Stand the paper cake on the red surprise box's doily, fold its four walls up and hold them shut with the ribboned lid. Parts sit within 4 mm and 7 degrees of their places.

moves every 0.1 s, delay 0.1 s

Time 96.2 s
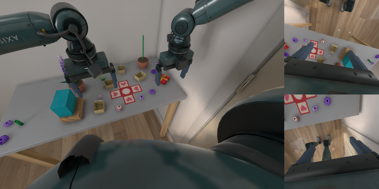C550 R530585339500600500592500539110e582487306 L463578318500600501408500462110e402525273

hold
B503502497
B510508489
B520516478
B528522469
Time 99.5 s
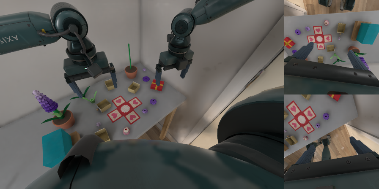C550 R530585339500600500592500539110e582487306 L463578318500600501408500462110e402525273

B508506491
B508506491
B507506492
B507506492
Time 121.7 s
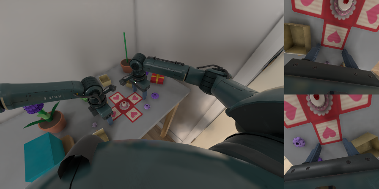C550 R497628355500600500432500574069e565572324 L458628318501600502568501427069e402545275

hold
R500500500502500498500 L499501501498499502500
R500497500504500496500 L499497501496499504500
R499495500505500495500 L500495501495500505500
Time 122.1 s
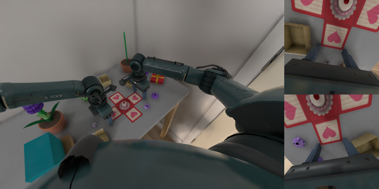C550 R497627355502600502432500574069e565572324 L458628318499600499569500427069e403545275

R499493500505500494500 L500493501495500506500
R499493499504500496500 L501493501497500504500
R499494499502500498500 L502494501498500502500
R499494498 L502493501
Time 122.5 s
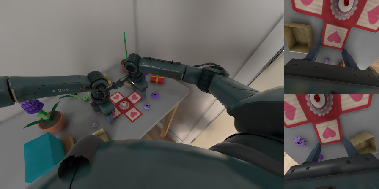C550 R497625355509599509432500574069e563571325 L458625318492599493569501427069e407543278

R497493498 L502493502
R497492498499500501500 L502492503502500499500
R496491497498500503500 L504491503503500497500
R495490495496500505500 L505490504504500495500
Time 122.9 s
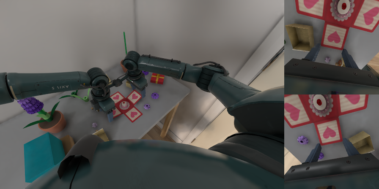C550 R496621354509599508432500574070e562570325 L459622319492600494569501427069e408542278

R494489494494500506500 L506489506505500494500
R492490493493500507500 L508489508507500492500
R491491492492500509500 L509490509509500491500
R489493490491500510500 L510492510509500491496
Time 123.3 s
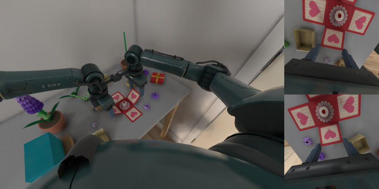C550 R493616351499600499432500574070e563570326 L461617322502600503569500427069e404540276

R488494489491500509500 L512494511509500491508
R487497488491500508500 L513496512508500491500
R486499487492500508500 L514498513507500491500
R486501487493500508500 L513501512507500493500
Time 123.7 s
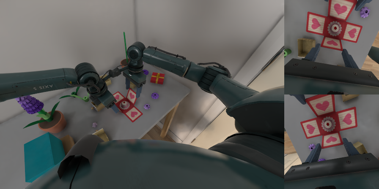C550 R488614347485598486432500574070e564571325 L467613327516598516569501427069e401541274

R487503488494500506500 L512504511506500494500
R490505491495500504500 L510505509504501495500
R494503495497500503497 L506505506503500497500
R500502500500500500500 L499504499499500501500
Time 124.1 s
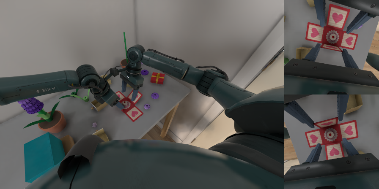C550 R483614342477595478432500573068e563574323 L472613331524594524568501427069e401544274

R507500507504500496500 L492503493495500504500
R509500509505500495497 L491504492495500505500
L495503495
hold
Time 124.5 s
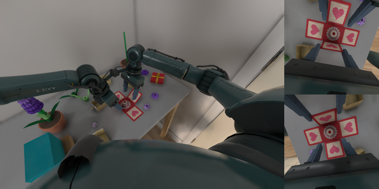C550 R485615344481597483432500573062e563573324 L470614329520596520569501427069e401543274

hold
R506495506503500497518 L497501498499499502500
R513490513506499494500 L494502495497497503500
R518490519508498491500 L493504493495498504500
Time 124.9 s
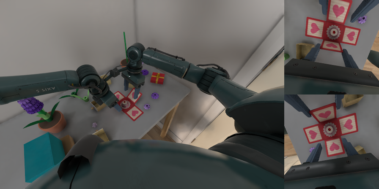C550 R487613346484598486432500573070e564572324 L469615328518597519569501428069e401543274

R521493521509498489500 L493506492495499505500
R518497519508499491500 L494506494495500505500
R513501514507499494500 L495506495496500505511
R507502507 L497504497498500503500
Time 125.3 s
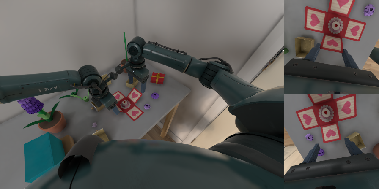C550 R495611354498600498430500572080e564567326 L466617325511599512571501429069e402542275

R502501502501500499500
hold
L500498500499500500500
R500500500 L498490498498500502500
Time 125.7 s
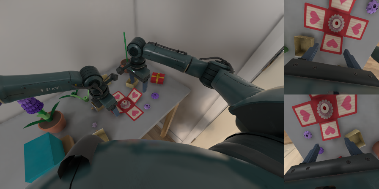C550 R496611355500600500430500571080e565567326 L465618325509599510571501429080e403542275

L496482496497500504500
L494480494495500505500
L494482493493500506500
L496490496
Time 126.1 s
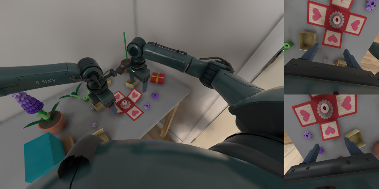C550 R496611355500600500430500571080e565567326 L463610323503600504571501429080e403538276

hold
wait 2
L500500500
R500501500 L500501500
R500507501 L499508500
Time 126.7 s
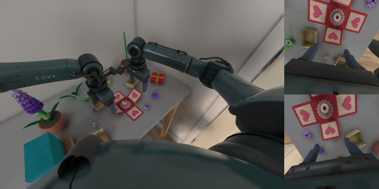C550 R496611355500600500430500571080e565567326 L462609322501600502571501429080e404536276

R500514501 L499516500500500501500
R500517501 L500518500
R500516500500499500497 L500516500500500500497
R500511500500499500496 L500511500500500500496
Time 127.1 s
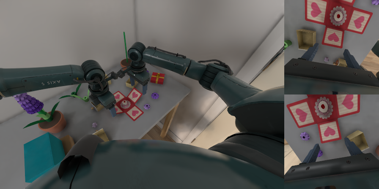C550 R496617356500600500430500571080e565569326 L462615322500600502571501429080e405539277

R500507500 L500507500
hold
hold
R500500500500500500497 L500500500500500500497
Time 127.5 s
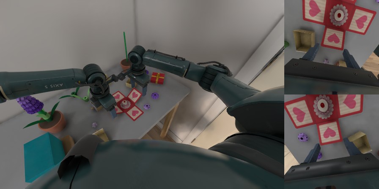C550 R496620356500600500430500571076e565570325 L462618322500600502571501429076e405541277

L500500500500500500496
R500500500500500500497 L500500500500500500497
hold
R500500500500500500497 L500500500500500500497
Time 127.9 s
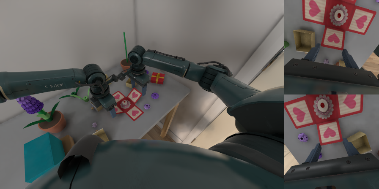C550 R496620356500600500430500571070e565570325 L462618322500600502571501429070e405541277

hold
hold
hold
R499498498501501499500 L500499500499500501500
R497496496 L500498501
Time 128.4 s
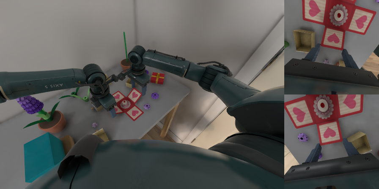C550 R496620356500600500430500571069e565570325 L462618322500600502570501429069e405541277

R495495495501501500500 L501496502499501501500
R494495493500502500500 L501496502500501500500
R493494492498501502500 L502496503502501498500
R492494491496501504500 L503497504503501496500
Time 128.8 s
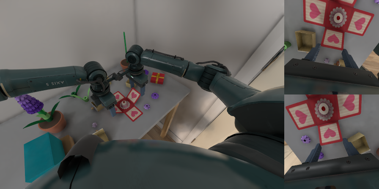C550 R494617353501600501431500573069e563570325 L462616323499600501570501428069e406540278

R492495491495501506500 L505497506505501495500
R491496491493500507500 L507497507507500493500
R491497491492500507500 L508498508507500492500
R490498490492500507500 L509499508507500492500
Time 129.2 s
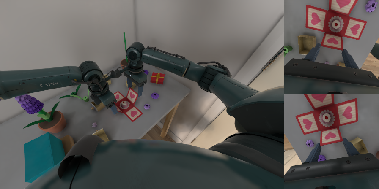C550 R491614350492599493432500573069e564570325 L465614325508599509569501428069e403541276

R489500490493500507500 L510500509506500493500
R488501489493500507500 L510501509506500493500
R489503489494500506500 L510503510506500494500
R490504490495500505500 L510504509504500495500
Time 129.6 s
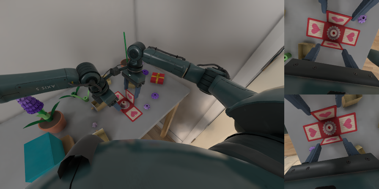C550 R486613345481597483431500573070e564572324 L469613329518596519569502427069e401543274

R491506492496500504500 L509505508503500496500
R493506494497501503500 L507505506503499497500
R500505500500501500500 L500504500499499500500
R508503507503500496500 L493503493495500504500
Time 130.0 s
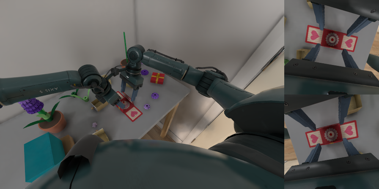C550 R483614342476595478432499573069e563575323 L472614332523594524569502428069e402545274

R514504513506500493500 L488505488493500507500
R516506515508500491500 L485506486492500508500
R516510515508500491500 L485509486492500508500e502493502
R514511513507500493510 L486510487493500507511
